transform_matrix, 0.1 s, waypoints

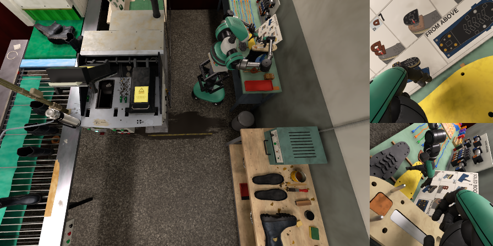R 506 9 1063, 29 -6 -95, 19 98 0, 14, tips 17 27 106, 17 68 108, 7 44 74, -9 40 65, -21 39 59. L 588 306 826, 0 0 -100, -98 18 0, 96, tips 15 12 123, 23 -106 124, 6 -106 125, -10 -40 66, -21 -39 60. Base. Camera -711 -1117 2448, 7 26 -96, 98 -21 1
right matrix: -0.937 0.191 0.293 0.506 0.181 0.982 -0.060 0.009 -0.299 -0.004 -0.954 1.063; gripper: 0.014; thumb: 0.017 0.027 0.106; index: 0.017 0.068 0.108; middle: 0.007 0.044 0.074; ring: -0.009 0.040 0.065; little: -0.021 0.039 0.059
left matrix: -0.181 -0.983 -0.003 0.588 -0.983 0.181 0.001 0.306 -0.001 0.003 -1.000 0.826; gripper: 0.096; thumb: 0.015 0.012 0.123; index: 0.023 -0.106 0.124; middle: 0.006 -0.106 0.125; ring: -0.010 -0.040 0.066; little: -0.021 -0.039 0.060
base: 0.000 0.000 0.000

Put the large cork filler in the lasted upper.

right matrix: -0.934 0.191 0.301 0.506 0.182 0.981 -0.059 0.009 -0.307 -0.001 -0.952 1.074; ring: -0.009 0.040 0.066
left matrix: -0.179 -0.984 -0.005 0.589 -0.984 0.179 0.001 0.305 0.000 0.005 -1.000 0.827; little: -0.021 -0.038 0.060
